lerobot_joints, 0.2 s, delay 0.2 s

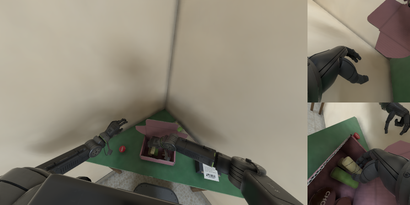R joints 37 22 -84 89 47 -36 -21, 376 63 61, 12 4 -99, 8 100 5, 22, tips 12 21 104, 20 56 105, 5 55 105, -9 35 50, -18 34 45. L joints -23 55 -20 105 47 25 -15, 430 272 181, 74 -23 -64, -53 39 -75, 50, tips 13 -8 104, 20 -70 105, 6 -71 105, -8 -34 55, -18 -33 50. Torso joints 880. Base. Camera 130 16 770, 67 13 -73, 19 -98 0
{"right_j1.pos": 36.8, "right_j2.pos": 21.9, "right_j3.pos": -83.7, "right_j4.pos": 89.1, "right_j5.pos": 47.1, "right_j6.pos": -36.0, "right_j7.pos": -20.7, "right_grip.pos": 27, "right_thumb_x.pos": 11.9, "right_thumb_y.pos": 20.7, "right_thumb_z.pos": 104.0, "right_index_x.pos": 20.1, "right_index_y.pos": 55.6, "right_index_z.pos": 104.9, "right_middle_x.pos": 5.3, "right_middle_y.pos": 55.3, "right_middle_z.pos": 105.3, "right_ring_x.pos": -8.7, "right_ring_y.pos": 35.1, "right_ring_z.pos": 49.8, "right_little_x.pos": -18.1, "right_little_y.pos": 33.9, "right_little_z.pos": 45.5, "left_j1.pos": -22.6, "left_j2.pos": 54.9, "left_j3.pos": -20.4, "left_j4.pos": 104.8, "left_j5.pos": 46.6, "left_j6.pos": 24.9, "left_j7.pos": -15.2, "left_grip.pos": 62, "left_thumb_x.pos": 12.8, "left_thumb_y.pos": -7.8, "left_thumb_z.pos": 104.3, "left_index_x.pos": 20.1, "left_index_y.pos": -70.1, "left_index_z.pos": 105.4, "left_middle_x.pos": 5.6, "left_middle_y.pos": -70.8, "left_middle_z.pos": 105.3, "left_ring_x.pos": -8.5, "left_ring_y.pos": -33.8, "left_ring_z.pos": 55.1, "left_little_x.pos": -17.6, "left_little_y.pos": -32.6, "left_little_z.pos": 49.7, "t1.pos": 880.3, "forward.pos": 0.0, "left.pos": 0.0, "turn_left.pos": 0.0}

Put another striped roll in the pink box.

{"right_j1.pos": 35.8, "right_j2.pos": 20.4, "right_j3.pos": -84.7, "right_j4.pos": 84.2, "right_j5.pos": 48.0, "right_j6.pos": -32.5, "right_j7.pos": -23.1, "right_grip.pos": 9, "right_thumb_x.pos": 12.2, "right_thumb_y.pos": 25.9, "right_thumb_z.pos": 103.0, "right_index_x.pos": 19.9, "right_index_y.pos": 53.8, "right_index_z.pos": 104.5, "right_middle_x.pos": 5.2, "right_middle_y.pos": 52.3, "right_middle_z.pos": 104.4, "right_ring_x.pos": -8.9, "right_ring_y.pos": 35.2, "right_ring_z.pos": 49.7, "right_little_x.pos": -17.7, "right_little_y.pos": 33.9, "right_little_z.pos": 45.4, "left_j1.pos": -22.6, "left_j2.pos": 54.9, "left_j3.pos": -20.4, "left_j4.pos": 104.8, "left_j5.pos": 46.6, "left_j6.pos": 24.9, "left_j7.pos": -15.2, "left_grip.pos": 62, "left_thumb_x.pos": 12.9, "left_thumb_y.pos": -7.9, "left_thumb_z.pos": 104.4, "left_index_x.pos": 20.1, "left_index_y.pos": -69.8, "left_index_z.pos": 105.4, "left_middle_x.pos": 5.5, "left_middle_y.pos": -70.9, "left_middle_z.pos": 105.3, "left_ring_x.pos": -8.5, "left_ring_y.pos": -33.8, "left_ring_z.pos": 55.1, "left_little_x.pos": -17.4, "left_little_y.pos": -32.7, "left_little_z.pos": 49.5, "t1.pos": 880.4, "forward.pos": 0.0, "left.pos": 0.0, "turn_left.pos": 0.0}
